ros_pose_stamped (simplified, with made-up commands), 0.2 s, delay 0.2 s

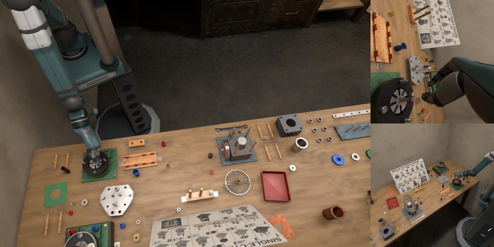R 183 517 144, 41 26 -87, -25 95 17, 8, tips 15 30 124, 16 63 125, 6 44 74. Base. Camera 17 1004 1014, -24 -43 -87, -86 51 -1
pose: {position: {x: 0.1827, y: 0.5170, z: 0.1436}, orientation: {x: -0.104, y: 0.962, z: 0.112, w: 0.225}}
gripper: {position: 0.0082}
thumb: {thumb_x: 0.0153, thumb_y: 0.0302, thumb_z: 0.1245}
index: {index_x: 0.0155, index_y: 0.0633, index_z: 0.1254}
middle: {middle_x: 0.0064, middle_y: 0.0435, middle_z: 0.0741}
base: {forward: 0.0000, left: 0.0000, turn_left: 0.000}

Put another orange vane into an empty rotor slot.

pose: {position: {x: 0.1259, y: 0.5309, z: 0.1434}, orientation: {x: -0.023, y: 0.988, z: 0.121, w: 0.097}}
gripper: {position: 0.0084}
thumb: {thumb_x: 0.0154, thumb_y: 0.0299, thumb_z: 0.1251}
index: {index_x: 0.0155, index_y: 0.0635, index_z: 0.1254}
middle: {middle_x: 0.0063, middle_y: 0.0439, middle_z: 0.0737}
